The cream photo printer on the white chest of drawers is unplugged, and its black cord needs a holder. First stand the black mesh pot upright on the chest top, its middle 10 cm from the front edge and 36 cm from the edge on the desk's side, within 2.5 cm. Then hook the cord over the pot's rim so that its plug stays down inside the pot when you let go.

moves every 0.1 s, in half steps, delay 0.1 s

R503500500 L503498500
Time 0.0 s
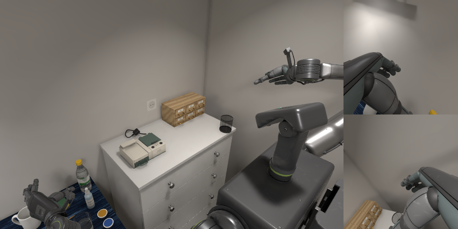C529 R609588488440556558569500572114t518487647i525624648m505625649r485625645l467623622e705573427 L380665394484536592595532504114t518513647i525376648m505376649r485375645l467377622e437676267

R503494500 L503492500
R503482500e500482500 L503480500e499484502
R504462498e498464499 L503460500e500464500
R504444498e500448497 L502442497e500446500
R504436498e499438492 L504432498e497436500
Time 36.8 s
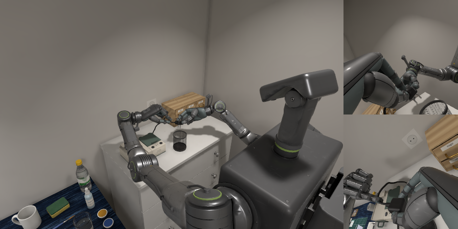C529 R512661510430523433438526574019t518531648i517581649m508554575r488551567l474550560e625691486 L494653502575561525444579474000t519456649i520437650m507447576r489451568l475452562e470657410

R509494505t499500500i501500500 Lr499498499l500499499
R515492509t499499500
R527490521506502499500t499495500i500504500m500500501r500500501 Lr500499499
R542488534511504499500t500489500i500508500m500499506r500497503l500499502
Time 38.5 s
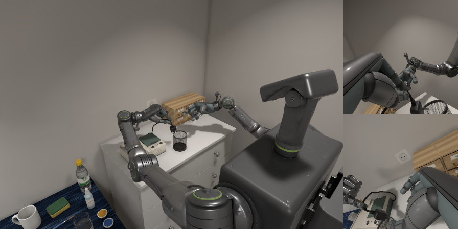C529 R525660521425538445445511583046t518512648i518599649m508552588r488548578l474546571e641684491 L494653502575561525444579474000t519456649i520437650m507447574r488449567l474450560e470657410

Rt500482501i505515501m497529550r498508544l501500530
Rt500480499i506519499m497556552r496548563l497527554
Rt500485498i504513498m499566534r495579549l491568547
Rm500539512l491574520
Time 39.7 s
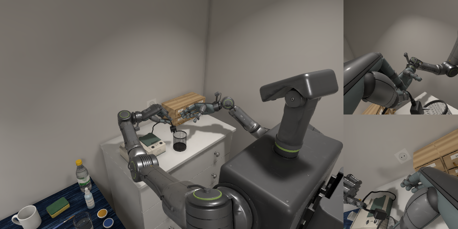C529 R525661521426539446445511583109t518494648i525620649m505621649r485621645l466620624e641685490 L495653502574562525443578473000t519456649i520437650m507447574r488449566l474450560e470657410

R497572435517506498500t500501500i500496500m500495500r500496500l500499500 L524486495492502514500
R490582427520506497500t500507501m500498500l500499500 L522488494491502515500
R478576430516506499500t500501500i500499500m500499500r500500499 L522490494489502517500
R465566438511504499500t500499500i500499500m500499500r500499500l500497502 L519492495489502517500
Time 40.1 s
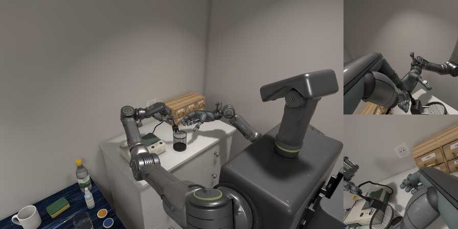C529 R524672512424544452448504585100t518498648i524615649m505615649r485616645l467616625e641696480 L498651501569569521437572471000t519456649i520437650m507447574r488449566l474450560e471656411

R455550447 L519494495489502517500
R447538457r500499500l500498501 L521496496491502515500
R450530464l500501499 L522500494491502515500
R455524470 L522502494492502514500
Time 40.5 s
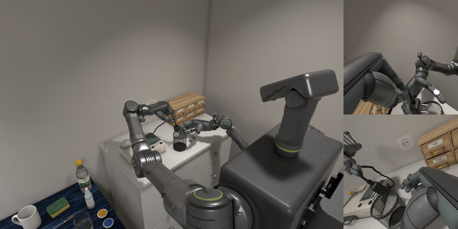C529 R518682504423546455450500587100t518497648i524614649m505615649r485615645l467613627e632707467 L501651501563576516431564467000t519456649i520437650m507447574r488449566l474450560e473654413

R467516477 L521504496492502514500
L518506496493502512500
L514504495
L509500495496500505500
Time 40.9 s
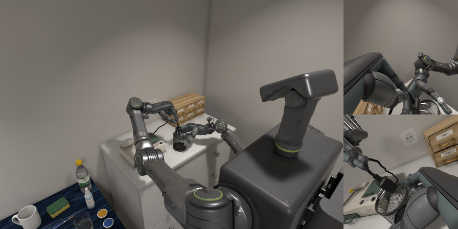C529 R511685500424546455450500586100t518497648i524614649m505615649r485615644l468611628e624711461 L504653501557582511425557465000t519456649i520437650m507447574r488449566l474450560e476653415

hold
hold
hold
hold
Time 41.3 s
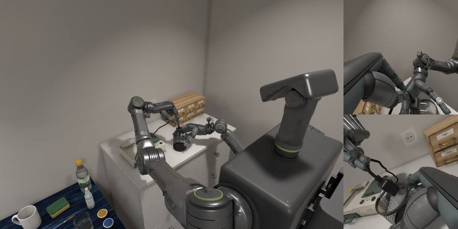C529 R511685500424547455450501586100t518497648i524614649m505615649r485615644l468611628e623711461 L505653501555583510424554464000t519456649i520437650m507447574r488449566l474450560e477653415

Rm500499500r500499500l499498501 L504508495502500504500
Rt500504500i501497500m500496500r500495500l499495502 L505522496501502508500
Rt500507500i501493500m500492500r500492500 L509540495502502514500
Rt500510500i500491500m500490500r500494500l500497501 L511550496501504518500
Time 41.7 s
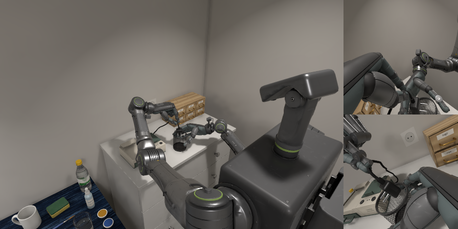C529 R511685500424547455450500586095t518499648i525612649m505612649r485612644l467608629e623711461 L505655501553584510423553465000t519456649i520437650m507447574r488449566l474450560e477653415

Rt500504500i500496500m500495500r500494500 L511556496500504520500
Rt500504500i500496500m500496500r500495500 L511554496500504520500
Rt500501500i500499500m500499500 L510552497501502518500
Rt500510500i500495500m500497500 L508548496502502517500
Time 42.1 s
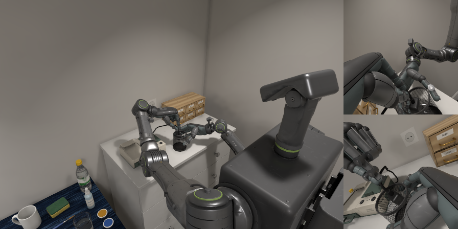C529 R511685500424547455450501586081t518506648i525605649m505604649r485604644l467606630e623711461 L507665501544590509417544466000t519456649i520437650m507447574r488449566l474450560e480656416

Rt500501500i500499500m500499500 L506542495501502516500
Rt500504500i500498500m500498500r500498500l500499500 L506536495500502513500
Rt500507500i500496500m500497500r500495500l500495500 L504522495
Rt501507500i500497500
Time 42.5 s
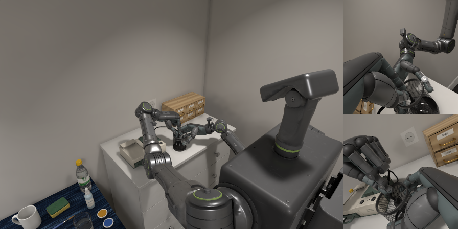C529 R511685500424547455450500586076t518510648i525603649m505603649r486602644l467605630e623711461 L508672501536593509413537468000t519456649i520437650m507447574r488449566l474450560e484659415

Ri500496500m500497500r500495500l500496500
Rt500504500i500497500r500499500l500498500
Rt500503500i500498500
Rt500502500
Rt500501500i500499500m500499500 Lt502472489i504527488m500500501r500500501l500500501
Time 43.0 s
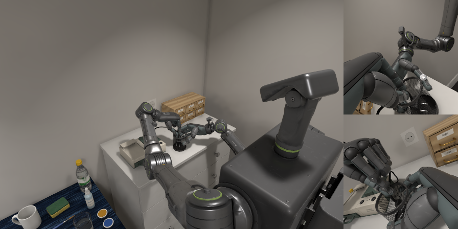C529 R511685500424547455450500586075t518510648i525602649m505602649r485600645l467599630e623711461 L507673501535593509413536468000t519456649i520437650m507447574r488449566l474450560e484660415

L500494497t501486494i502512495m500501506r500502503l500500503
Rt500501500 Lt500501498i499495499m500502509r500502506l501502508
Ri500500499 L498490496t499507499i498489499m500500508r500502510l501503508
L496486495t499509500i498488499m500500508r500501508
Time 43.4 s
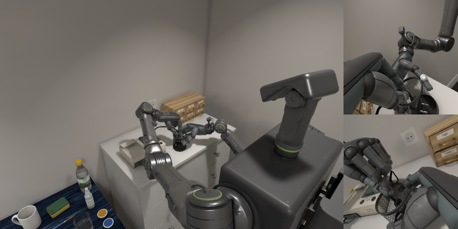C529 R511685500424547455450500586075t518509648i525602649m505602649r485600645l467599630e623711461 L507673501535593509413536468000t519456648i520436650m507448580r488451570l474451564e484659416

L492478494i498490499m500500503r500501505l501501503
Rt500501500i500500501 L485464491t500503500i499496500m500500503r500500502
L472446484501498496500i500500501m500500502l500500501
L457432474501494488500t500499500l500500501
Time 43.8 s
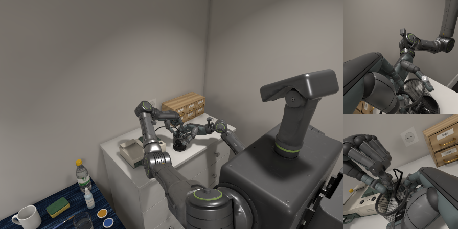C529 R511685500424547455450500586076t518509648i525603649m505602649r485600644l467599630e623711461 L506670500535593509413536468010t518464648i518424648m508448587r488452578l475454570e483658416

L439426461503490477500
L427428451503486470500
L423434446504486465500
L432444450503486467500
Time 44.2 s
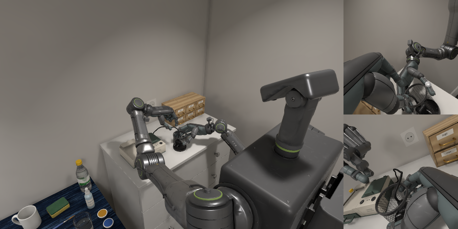C529 R511685500424547455450500586076t518508648i525603650m505602649r485600644l467599630e623711461 L498659496543589512418545464009t518463648i519425650m508448588r488452578l475454571e474658412

L448456460502490474500
L466472472502494481500
L482484484
L493494490499498494500
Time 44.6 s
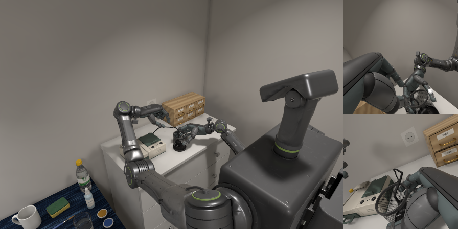C529 R511685500424547455450500586076t518508648i525603650m505602649r485600645l467599630e623711461 L489651490556581517428557460009t518463648i519425650m508448588r488452578l475454571e466661405

L499496494
hold
hold
L497496480498498499500t500501500i499499499
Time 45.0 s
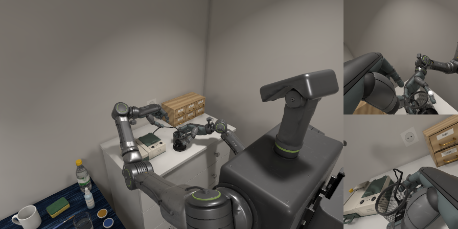C529 R511685500424547455450500586076t518508648i525603650m505602649r485600644l467599630e623711461 L488650489557580517430559459009t518463648i519425650m508448588r488452578l475454571e465661404

Rt500501500m500499500 L492494461494496495500t500505500i499495499
Rt500499500m500501500r500501500 L485490428489490491500t500508500i499492500
Ri500501500l500501500 L479488403484486488500t500511500i500489500
Rt500499500i500502500m500502500r500502500l500502500 L473486381480484487500t500511500i500489500
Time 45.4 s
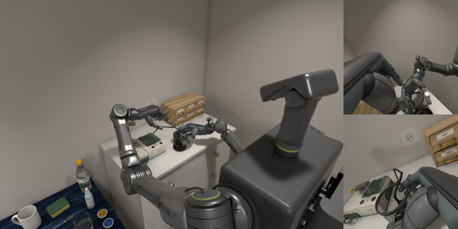C529 R511685500424547455450500586077t518508648i525603650m505602649r485600644l467599630e623711461 L487649482559579516433559455018t518469648i518419649m508448589r488452578l475454571e463665401

R502498497t500498500r500502500l500502500 L471484370477484485500t500511500i500489500
R516496505t500496500i500504500m500505500r500505500l500505500 L472484365475484483500t500511500i500489500
R535494517t500493500i500507500m500508500r500510500l500509498 L472484362476482482500t500511500i500490500
R557488531t500491500i500510500m500510500r500513500l500512497 L472484362476482482500
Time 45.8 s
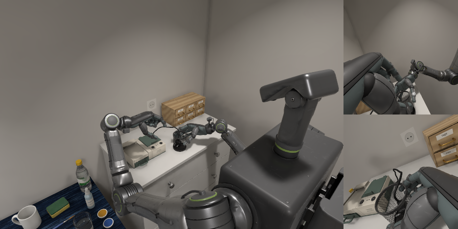C529 R512685500424547455450500586083t518505648i525606650m505606649r485604645l467604630e624711462 L483647462564576513443558441038t518483648i518405649m508448589r488452578l475454571e456675387

R572480540501502498500t500489500i500511500m500511500r500513500l500512495 L474484364475482483500t500504500
R581460545504504495500t500491500i500509500m500509500r500510500l500509496 L473484368475484483500
R586436546506506489500 L475486375477486485500
R583414543508508486500r500502500 L478488397481488485500
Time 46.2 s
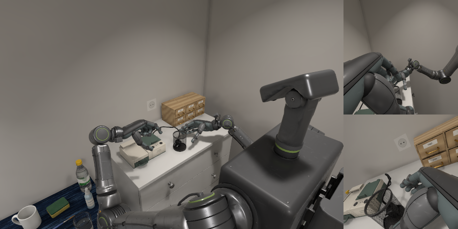C529 R524682507424548457451500587109t518492648i525620650m505619649r485619645l467618625e638705469 L478644440569572510455554428046t518489648i518401649m508448589r488452578l475454571e446682367

R576402538509508485500 L484490422486492489500
R560410531508508486500 L491494453
R546430523507506488500 L495496476495498496500
R527458514 L499498492
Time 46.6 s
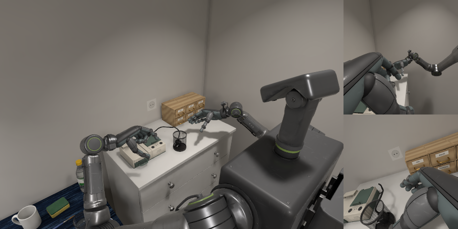C529 R536667514426557463455500589111t518492648i525620650m505620649r485620645l467619625e653689483 L476643428572568509462550423046t518489648i518401649m508448589r488452578l475454571e439682351

hold
R504492501
hold
hold
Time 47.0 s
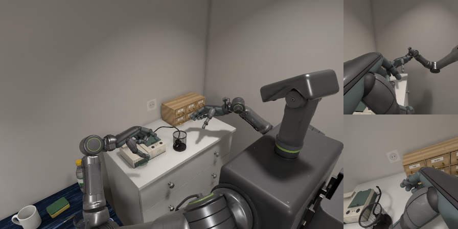C529 R538664515427559464456500590110t518492648i525620650m505620649r485620645l467619625e656682487 L476643428573568508462550422046t518489648i518401649m508448589r488452578l475454571e439682350

hold
hold
hold
L500500500
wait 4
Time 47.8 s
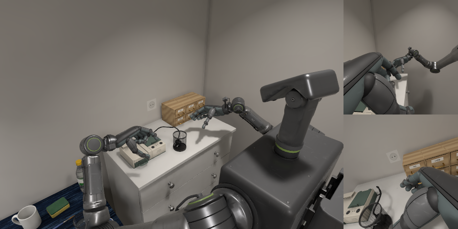C529 R538664515427559464456500590110t518492648i525620650m505620649r485620645l467619625e656682487 L476643428573568508462550422046t518489648i518401649m508448589r488452578l475454571e439682350

hold
hold
hold
hold
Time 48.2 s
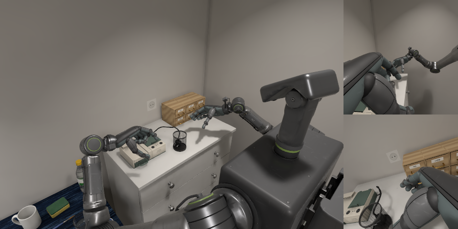C529 R538664515427559464456500590110t518492648i525620650m505620649r485620645l467619625e657682487 L476643428573568508462550422046t518489648i518401649m508448589r488452578l475454571e439682350

hold
hold
hold
hold
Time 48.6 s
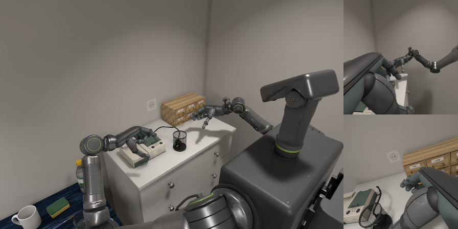C529 R538664515427559464456500590110t518492648i525620650m505620649r485620645l467619625e657682487 L476643428573568508462550422046t518489648i518401649m508448589r488452578l475454571e439682350

done
